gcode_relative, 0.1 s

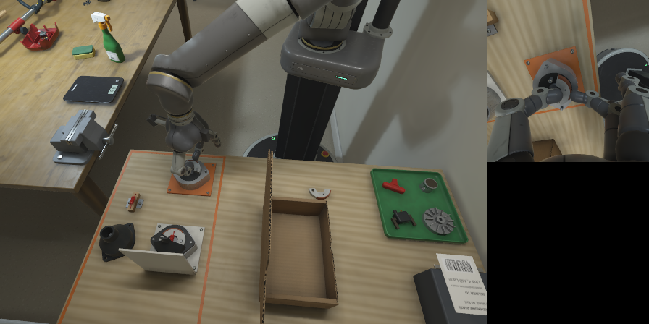R 530 -229 913, 3 1 -100, -100 0 -3, 11, tips 0 -21 159, 30 95 177, 0 14 160, -30 95 177. Camera 872 70 1522, -53 -22 -82, -38 93 -1

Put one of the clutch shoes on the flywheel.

G91 G1 X0.5 Y-0.1 Z-1.3 A0.0 B0.0 C0.0 S0.0
